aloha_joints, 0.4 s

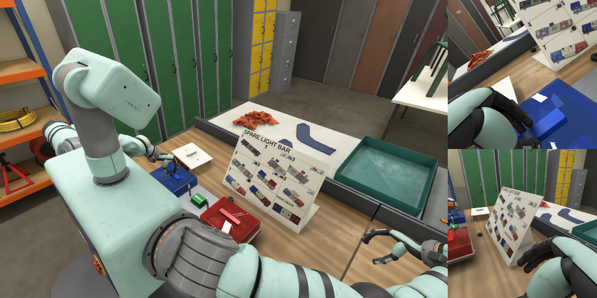R joints 42 62 -17 41 162 -131 7, 440 -451 215, -45 54 -71, 76 64 0, 49, tips 12 8 105, 18 70 106, 3 70 105. L joints -14 83 -15 129 54 -41 69, 328 331 107, -1 -27 -96, -100 0 1, 16, tips 13 -22 105, 18 -51 106, 4 -52 105. Torso joints 354. Base. Camera -92 -409 806, 59 57 -57, 69 -72 -1
[-0.245, 1.451, -0.265, 2.259, 0.944, -0.722, 1.206, 0.20, 0.013, -0.022, 0.105, 0.018, -0.051, 0.106, 0.004, -0.052, 0.105, 0.726, 1.075, -0.288, 0.719, 2.835, -2.287, 0.127, 0.61, 0.012, 0.008, 0.105, 0.018, 0.070, 0.106, 0.003, 0.070, 0.105, 0.354, 0.000, 0.000, 0.000]

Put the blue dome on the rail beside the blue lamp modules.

[-0.277, 1.544, -0.194, 2.300, 1.002, -0.708, 1.243, 0.44, 0.013, -0.012, 0.105, 0.018, -0.065, 0.106, 0.004, -0.064, 0.105, 0.726, 1.075, -0.289, 0.718, 2.835, -2.288, 0.127, 0.61, 0.012, 0.008, 0.105, 0.018, 0.070, 0.106, 0.003, 0.070, 0.105, 0.354, 0.000, 0.000, 0.000]
